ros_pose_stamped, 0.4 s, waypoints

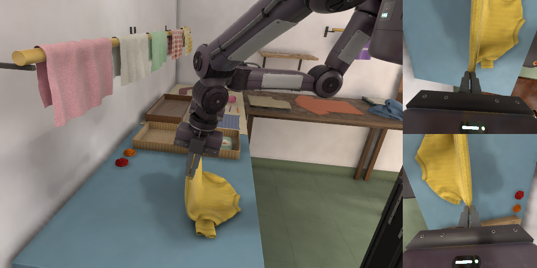R 574 -110 188, 18 1 -98, 98 5 18, 4. L 562 127 188, 18 1 -98, -98 -5 -18, 3. Base. Camera 462 692 547, 12 -91 -40, -99 -16 6
right_pose: {position: {x: 0.5736, y: -0.1096, z: 0.1880}, orientation: {x: 0.687, y: 0.721, z: 0.066, w: 0.062}}
right_gripper: {position: 0.0038}
left_pose: {position: {x: 0.5615, y: 0.1272, z: 0.1881}, orientation: {x: -0.721, y: 0.687, z: -0.062, w: 0.063}}
left_gripper: {position: 0.0032}
base: {forward: 0.0000, left: 0.0000, turn_left: 0.000}

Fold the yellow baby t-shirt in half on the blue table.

right_pose: {position: {x: 0.5825, y: -0.1090, z: 0.1780}, orientation: {x: 0.687, y: 0.721, z: 0.067, w: 0.063}}
right_gripper: {position: 0.0053}
left_pose: {position: {x: 0.5713, y: 0.1277, z: 0.1779}, orientation: {x: -0.721, y: 0.687, z: -0.063, w: 0.064}}
left_gripper: {position: 0.0000}
